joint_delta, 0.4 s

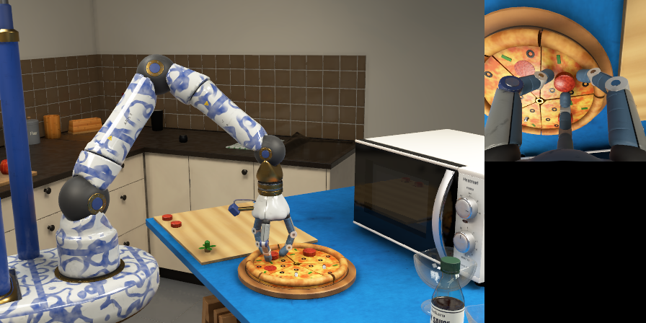R joints -21 33 -49 110 32 51 -89, 474 -125 42, 1 0 -100, 71 71 0, 37, tips 0 -27 147, 23 14 146, -23 13 146. Torso joints 587. Base. Camera -159 -1321 579, 41 88 -22, 90 -43 -2

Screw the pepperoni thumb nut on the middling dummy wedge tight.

R592457626500408470055499t500500499i501500500m501500500 B500500500
